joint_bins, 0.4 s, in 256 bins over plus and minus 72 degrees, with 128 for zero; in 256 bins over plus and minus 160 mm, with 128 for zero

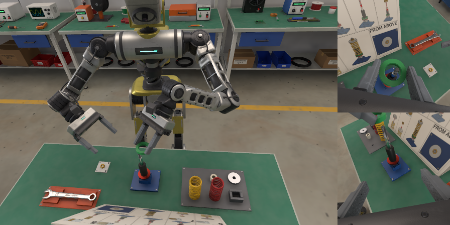R joints 21 41 -10 117 -101 76 -28, 451 -159 186, 37 71 -60, 89 -46 0, 95. L joints 55 22 -47 108 -132 79 17, 514 -5 226, 52 -52 -68, -71 -71 0, 47. Torso joints 414. Base. Camera 917 106 740, -74 -3 -67, 0 100 -5

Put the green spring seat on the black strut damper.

128 128 128 128 128 128 128 220 119 127 121 123 119 116 126 85 128 128 128 128
